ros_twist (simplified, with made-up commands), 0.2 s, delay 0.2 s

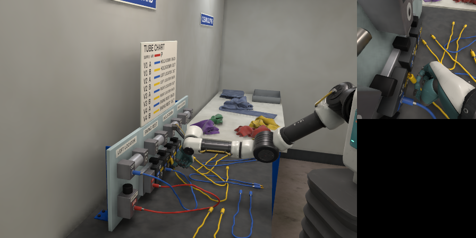R 536 -608 894, 57 5 -82, -41 -85 -34, 0, tips 14 42 108, 19 56 108, 7 44 67, -10 42 60, -22 40 55. Base. Camera 633 764 1510, -8 -96 -26, -100 7 3

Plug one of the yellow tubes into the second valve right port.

twist: {linear: {x: -0.002, y: 0.002, z: 0.001}, angular: {x: 0.00, y: 0.00, z: 0.00}}
gripper: {position: 0.000}
thumb: {thumb_x: 0.000, thumb_y: -0.007, thumb_z: 0.005}
index: {index_x: -0.001, index_y: 0.007, index_z: 0.002}
middle: {middle_x: -0.002, middle_y: 0.000, middle_z: 0.008}
ring: {ring_x: 0.004, ring_y: 0.001, ring_z: 0.008}
little: {little_x: 0.004, little_y: -0.004, little_z: 0.007}
cmd_vel: {linear: {x: 0.000, y: 0.000}, angular: {z: 0.00}}
